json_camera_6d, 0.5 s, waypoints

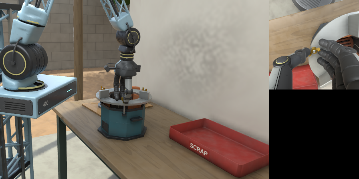R -45 35 1231, -6 96 29, -30 -29 91, 21, tips 0 -23 176, 30 21 179, 0 21 179, -30 21 179. Base. Camera 576, 5 -96 -26
{"arm": {"position": [-0.045, 0.035, 1.231], "rotation": [-0.954, 0.028, -0.300, -0.295, -0.291, 0.910], "gripper": 0.021, "thumb": [0.000, -0.023, 0.176], "index": [0.030, 0.021, 0.179], "middle": [0.000, 0.021, 0.179], "ring": [-0.030, 0.021, 0.179]}, "base": [0.000, 0.000, 0.000]}

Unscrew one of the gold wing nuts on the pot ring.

{"arm": {"position": [-0.045, 0.034, 1.231], "rotation": [-0.475, 0.201, -0.856, -0.876, -0.197, 0.440], "gripper": 0.032, "thumb": [0.000, -0.030, 0.176], "index": [0.030, 0.028, 0.179], "middle": [0.000, 0.028, 0.178], "ring": [-0.030, 0.028, 0.179]}, "base": [0.000, 0.000, 0.000]}
